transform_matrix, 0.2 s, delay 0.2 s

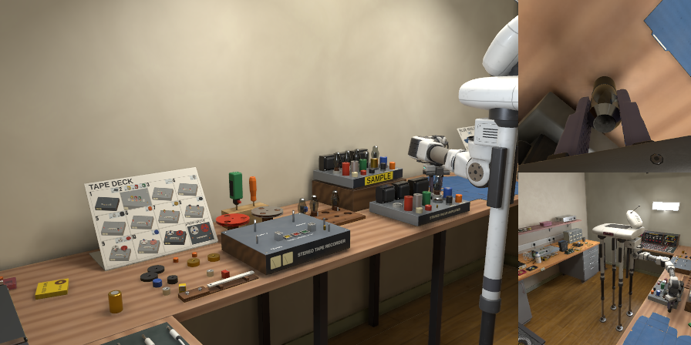R 734 -442 53, 0 0 -100, -54 -84 0, 28. Base. Camera -560 1444 610, 81 -55 -21, -57 -82 -3
matrix: 0.843 -0.537 0.001 0.734 -0.537 -0.843 0.000 -0.442 0.000 -0.001 -1.000 0.053; gripper: 0.028
base: 0.000 0.000 0.000

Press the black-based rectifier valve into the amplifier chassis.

matrix: 0.839 -0.545 0.001 0.734 -0.545 -0.839 0.000 -0.442 0.000 0.000 -1.000 0.072; gripper: 0.000
